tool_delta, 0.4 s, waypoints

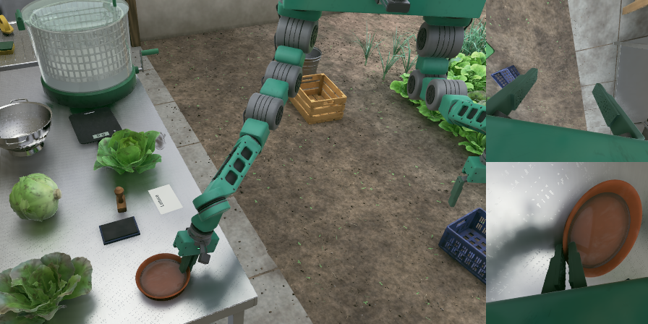R -130 1038 781, -32 93 -19, -80 -37 -47, 8. L 654 819 866, 0 100 0, -100 0 3, 104. Base. Camera 1040, 2 63 78, 100 -4 0

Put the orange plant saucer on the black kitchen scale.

R500503493499500500493 L500500500 B500500500
